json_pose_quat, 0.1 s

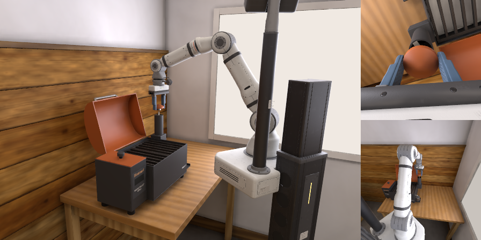R 529 319 355, -1 0 -100, -36 93 0, 54. Base. Camera -799 897 631, 86 -46 -23, -47 -88 2
{"arm": {"position": [0.529, 0.319, 0.355], "rotation": [0.003, 0.182, -0.983, 0.001], "gripper": 0.054}, "base": [0.000, 0.000, 0.000]}

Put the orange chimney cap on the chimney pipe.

{"arm": {"position": [0.529, 0.319, 0.346], "gripper": 0.044}}
